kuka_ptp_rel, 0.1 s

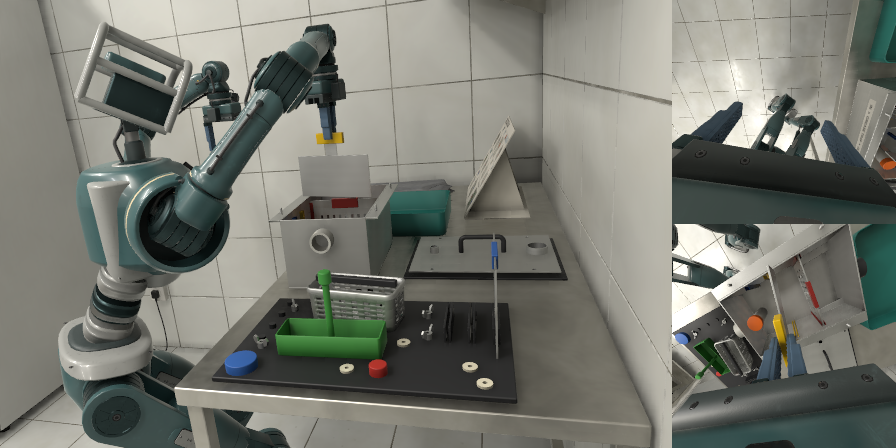R joints 139 15 -110 69 -45 103 -72, 449 -79 338, 0 0 -100, 85 53 0, 10. L joints 158 64 -119 106 -53 114 -108, 327 330 302, 0 0 -100, 49 -87 0, 110. Torso joints 264. Base. Camera -122 -1148 464, 45 85 -27, 87 -49 -10

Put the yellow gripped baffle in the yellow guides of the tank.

R: PTP_REL {A1 -0.35, A2 0.33, A3 -0.04, A4 1.12, A5 -0.26, A6 -0.83, A7 0.48}
R: GRIP(0.0)
